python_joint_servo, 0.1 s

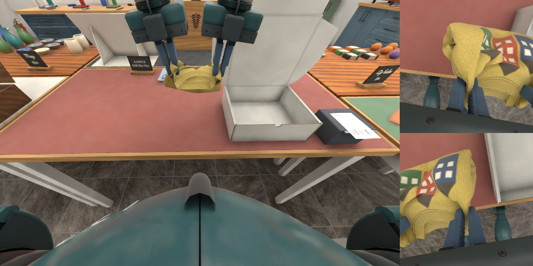R joints 127 22 -104 85 -54 87 -119, 455 -48 230, 2 13 -99, -1 -99 -13, 7. L joints 130 25 -108 87 -52 84 -122, 458 69 231, 3 -14 -99, 0 -99 14, 7. Torso joints 257. Base. Head 0 49. Camera 108 0 382, 66 0 -75, 0 -100 0
right.servo_j([2.209, 0.384, -1.808, 1.491, -0.942, 1.518, -2.078])
right.gripper.move(0.007)
left.servo_j([2.266, 0.435, -1.887, 1.526, -0.903, 1.474, -2.137])
left.gripper.move(0.007)
torso.move(0.257)
base.move(0.000, 0.000, 0.000)
head.move(0.000, 0.851)

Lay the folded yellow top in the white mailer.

left.gripper.move(0.004)
base.move(0.001, -0.035, -0.002)
